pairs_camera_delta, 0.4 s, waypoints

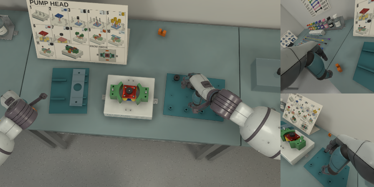R 199 5 1351, -23 34 91, -17 -94 31, 61, tips 21 17 153, 34 98 154, 10 99 154. L -493 60 1378, -2 32 95, 79 58 -18, 28, tips 21 -24 153, 22 -92 155, 9 -54 93. Base. Camera 1437, 1 -32 -95

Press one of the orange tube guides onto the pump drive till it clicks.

R: position x=+0 y=+0 z=+0 thumb thumb_x=+0 thumb_y=+0 thumb_z=+0 index index_x=+0 index_y=+1 index_z=+0 middle middle_x=+0 middle_y=+0 middle_z=+0 | L: position x=+16 y=+2 z=+64 rotation rx=+0.0 ry=-0.2 rz=-0.5 grip=+1 thumb thumb_x=+0 thumb_y=+1 thumb_z=+0 index index_x=-1 index_y=+0 index_z=+1 middle middle_x=+0 middle_y=+0 middle_z=+0 | base forward=+0 left=+0 turn_left=+0.0
